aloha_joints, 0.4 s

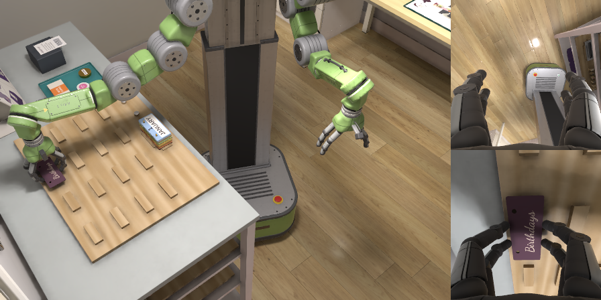R joints 72 32 28 37 140 119 -49, 257 -731 45, 0 0 -100, -46 89 0, 53, tips 18 -34 147, 18 35 147, -18 35 147, -18 -34 147. L joints 7 -43 83 73 60 -148 143, 395 234 99, 0 0 -100, 0 -100 0, 126, tips 18 74 147, 18 -74 147, -18 -74 147, -18 74 147. Torso joints 709. Base. Camera 1338 -324 1285, -64 11 -76, 20 98 -2
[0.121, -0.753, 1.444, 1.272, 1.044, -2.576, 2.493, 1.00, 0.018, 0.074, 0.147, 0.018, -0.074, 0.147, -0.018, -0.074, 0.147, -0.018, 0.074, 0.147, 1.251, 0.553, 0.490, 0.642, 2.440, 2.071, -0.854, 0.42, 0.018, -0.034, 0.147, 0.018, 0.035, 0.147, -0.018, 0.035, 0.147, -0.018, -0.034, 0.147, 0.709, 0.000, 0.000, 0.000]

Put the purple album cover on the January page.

[0.123, -0.753, 1.444, 1.273, 1.045, -2.576, 2.492, 1.00, 0.018, 0.074, 0.147, 0.018, -0.074, 0.147, -0.018, -0.074, 0.147, -0.018, 0.074, 0.147, 1.247, 0.234, 0.859, 0.787, 2.234, 2.395, -1.056, 0.30, 0.018, -0.032, 0.147, 0.018, 0.032, 0.147, -0.018, 0.032, 0.147, -0.018, -0.032, 0.147, 0.709, 0.000, 0.000, 0.000]
